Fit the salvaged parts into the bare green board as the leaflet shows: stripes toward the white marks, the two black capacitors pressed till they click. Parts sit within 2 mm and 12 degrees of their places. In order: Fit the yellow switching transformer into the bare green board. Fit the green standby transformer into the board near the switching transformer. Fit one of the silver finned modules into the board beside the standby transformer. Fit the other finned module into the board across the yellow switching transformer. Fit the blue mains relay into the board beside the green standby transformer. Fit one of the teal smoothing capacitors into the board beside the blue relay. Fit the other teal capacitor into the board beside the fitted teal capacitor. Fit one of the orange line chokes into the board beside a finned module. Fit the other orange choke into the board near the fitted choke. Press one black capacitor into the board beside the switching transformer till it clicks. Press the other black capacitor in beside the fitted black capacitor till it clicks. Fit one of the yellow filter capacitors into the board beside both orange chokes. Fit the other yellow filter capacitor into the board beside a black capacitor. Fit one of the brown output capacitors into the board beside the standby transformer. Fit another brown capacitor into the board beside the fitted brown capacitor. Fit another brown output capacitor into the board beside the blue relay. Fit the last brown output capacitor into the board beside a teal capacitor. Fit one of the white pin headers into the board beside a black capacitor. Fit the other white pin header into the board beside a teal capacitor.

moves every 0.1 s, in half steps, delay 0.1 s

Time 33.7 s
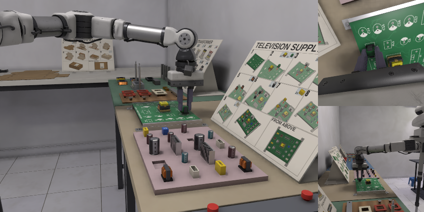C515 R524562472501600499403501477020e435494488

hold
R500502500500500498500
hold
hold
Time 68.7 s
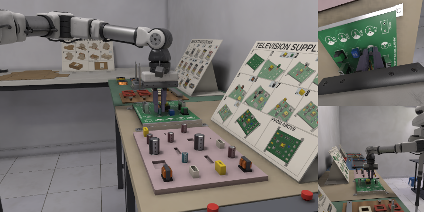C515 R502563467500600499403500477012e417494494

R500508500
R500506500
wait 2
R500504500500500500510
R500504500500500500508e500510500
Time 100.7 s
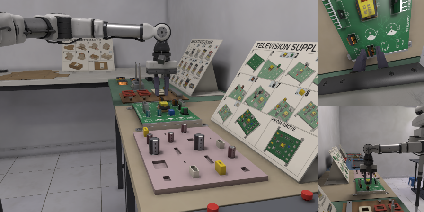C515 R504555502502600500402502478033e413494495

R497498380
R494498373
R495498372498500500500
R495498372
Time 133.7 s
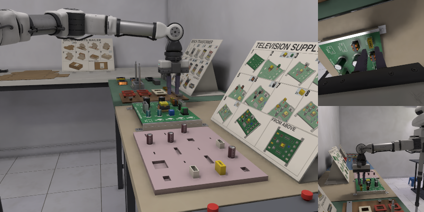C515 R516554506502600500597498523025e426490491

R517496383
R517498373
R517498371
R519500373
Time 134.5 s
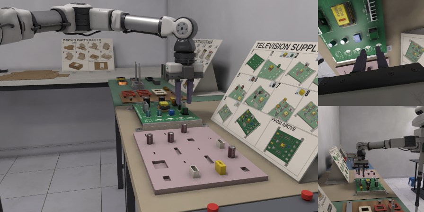C515 R522554457501600500597499523025e439487485

R517500371
R517500373
R515500372498502500500
R517500373
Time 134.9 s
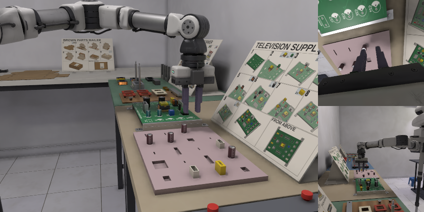C515 R526554428501600499597499523025e451486476

R517500371
R517500371
R516500374
R515500380
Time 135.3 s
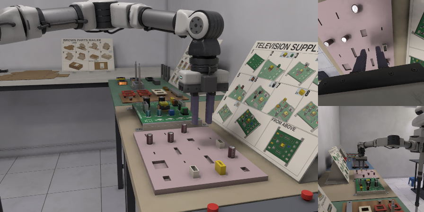C515 R529554405501600499597499522025e464486463

R514502386500500500500
R512502402
R510504418
R508510440
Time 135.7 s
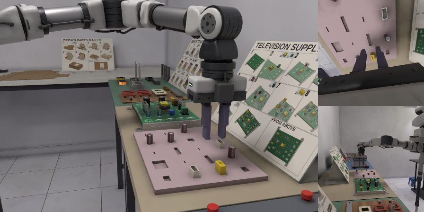C515 R532554384501600499597500522025e474486450

R505520458
R503530476
R501534488
R499526496
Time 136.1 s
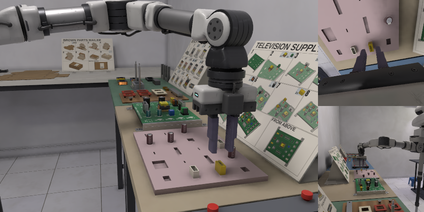C515 R533558376501600499597500523025e476489445

R498516498e502518500
R500506500e502514500
Re500506502
hold
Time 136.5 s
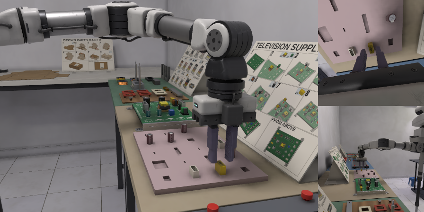C515 R533561376501600499597500522025e477491445

hold
hold
R500504500
R500512498
R500518498
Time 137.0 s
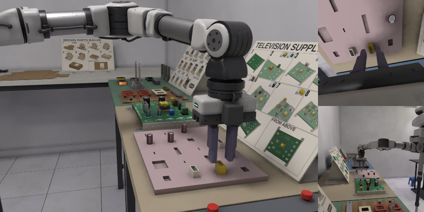C515 R533562376501600499597499522025e477492445

R500520500
R500518500
R500512500
R500506500
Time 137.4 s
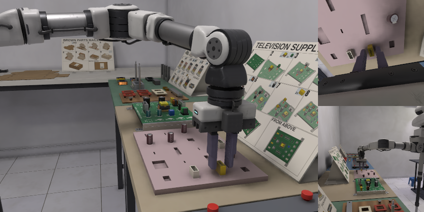C515 R533565376501600499597500523025e477493445

hold
R500500500
R500500500500500500475
hold
hold
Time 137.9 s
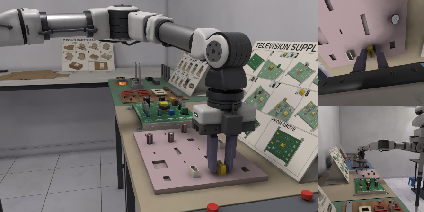C515 R533566376501600499597500523025e477494445

hold
hold
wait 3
R500488500
R500474500
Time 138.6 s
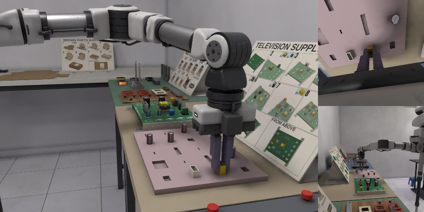C515 R533565376501600499597500523011e477493445

R502450500
R499436504500504500500
R496436519500512502500
R489450539500522502500
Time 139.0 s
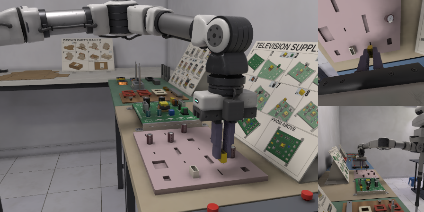C515 R533556376501600499598499521011e476487446

R482472568500538500500
R473488592500556500500
R468498614500572500500
R464500621500580500500
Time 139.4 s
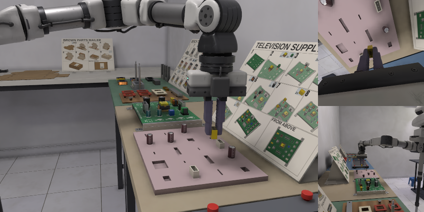C515 R529551391501600499600499490011e467485460

R463500625500584500500e424514589
R461500624500586502500
R463500627500588502500
R463500625502588500500
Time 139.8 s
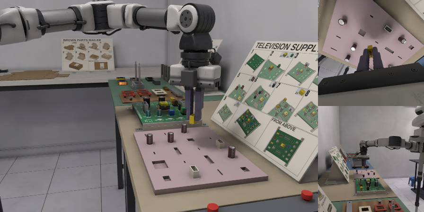C515 R521551416501600498578498437011e451488477

R463500627502588498500
R463500627500588500500
R463500627500588502500
R463500625500588500500e417520540
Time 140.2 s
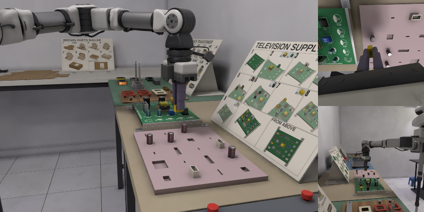C515 R513551441501600499528498404011e434489488

R461500624502588500500
R461500624502588500500
R463500627502588500500
R463502627500586500500
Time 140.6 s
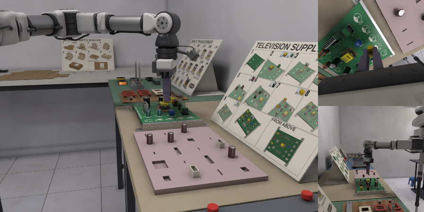C515 R506551466501600499468500405011e418492494

R462502623500586500500
R463500619500586500500
R467500609500580500500
R472500596500570500500
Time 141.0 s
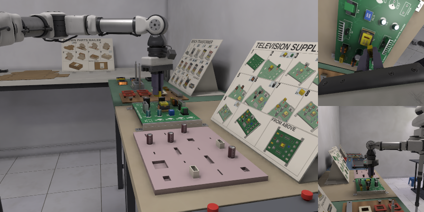C515 R498550491502600499421501439011e407494496

R477504575502558500500e479514503
R483508558502546500500
R489522539502530500500
R495536523500518500500
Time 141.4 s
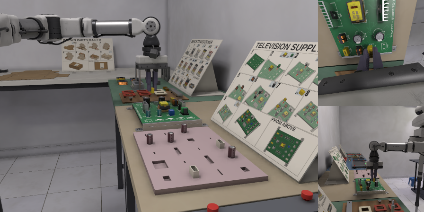C515 R494551505502600499404501472011e404496497

R496544509
R497540503500504500500
R500528500
R502516500
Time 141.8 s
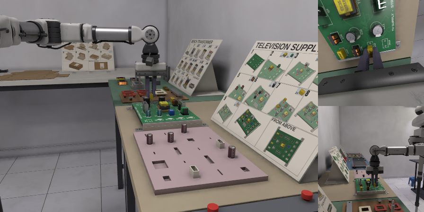C515 R493559507502600499403501478011e404500497

R500506500
hold
hold
R500500500
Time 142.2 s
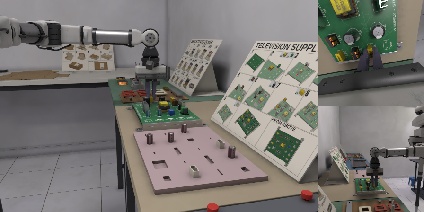C515 R493561507502600499403502478011e404500497

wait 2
R500504500
R500506502
R500508502500498500500
R500508500
R500510500
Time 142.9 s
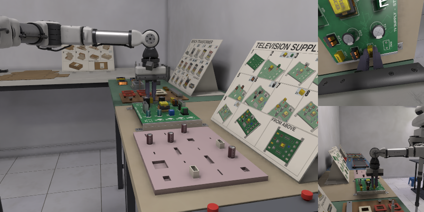C515 R493562508502600499403501477011e404501497

R500510500
R500506500
hold
hold
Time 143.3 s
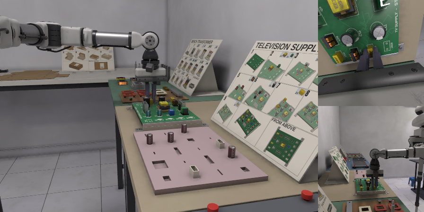C515 R493563508502600500403502477011e404502497

R500502500500500500510
R500502500500500500509
hold
hold
hold
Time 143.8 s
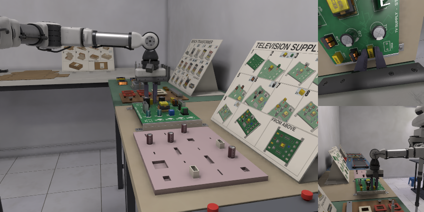C515 R493563508502600500403502477020e404502497

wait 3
R500488500
R500474498
R502458492
R503452480500500500509
R509462453
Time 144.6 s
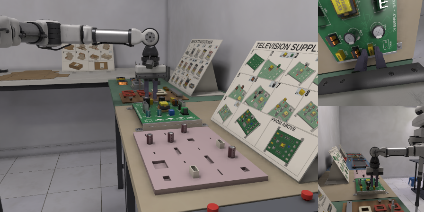C515 R493558506502600500403502477020e404498497

R515478425
R520494396
R521498380
R524500370
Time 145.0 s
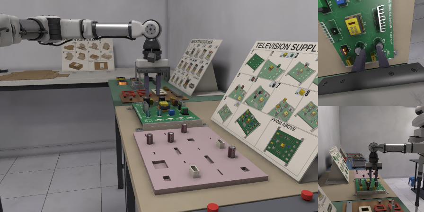C515 R496554490502600500403502477029e407496496

R524498368
R524498366
R522498368
R522500368e572504480
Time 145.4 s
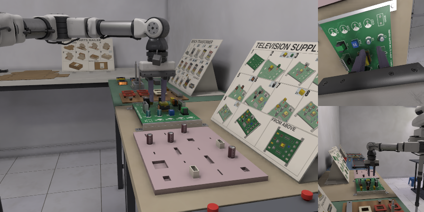C515 R501554464501600500403501477029e418495494

R522500368500502500500
R524500370
R522500378
R519500389
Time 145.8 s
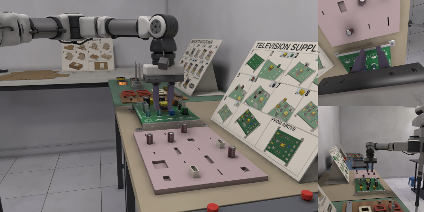C515 R506554438501600500403501478029e434495488

R516502405
R513506427
R508514446
R505526468
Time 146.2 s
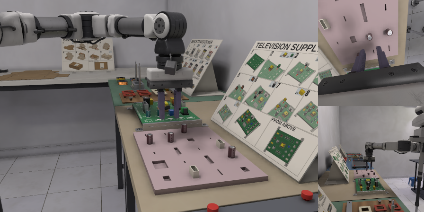C515 R509554420501600500403501478029e445495482

R502532482
R501528494
R501516496
hold
